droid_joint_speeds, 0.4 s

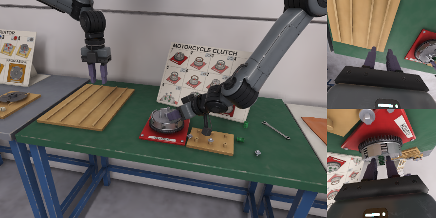R joints 15 34 -120 75 45 0 40, 158 -89 79, 44 68 -59, -84 55 0, 28. L joints 7 51 -65 115 -53 -57 -54, 181 212 177, 0 0 -100, 8 -100 0, 32. Torso joints 757. Base. Camera -579 -187 488, 87 17 -46, 20 -98 3

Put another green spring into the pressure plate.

[0.20, 0.21, -0.12, 0.48, -0.08, -0.25, -0.15, 0.66, 0.00, 0.00, 0.00, 0.01, -0.01, 0.00, 0.01, 0.66, -0.002, 0.000, 0.000, 0.000]
